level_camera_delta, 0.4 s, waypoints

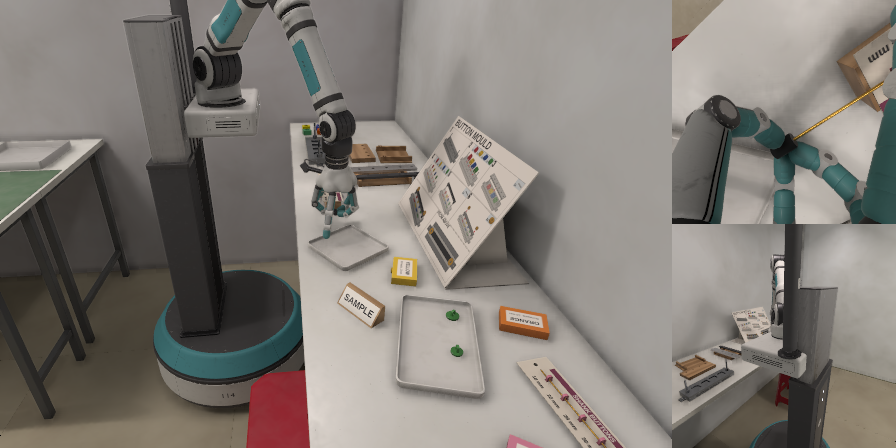R 3 533 1029, -1 100 8, 99 0 10, 9, tips 0 -13 132, 107 -35 134, 7 10 131, -7 10 132, -107 -35 134. Base. Camera 1366, 0 48 88, 100 0 0

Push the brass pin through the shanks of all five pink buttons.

R498500523500500500491t500509493i500500500m497493495r503493495l500500500 B500500500
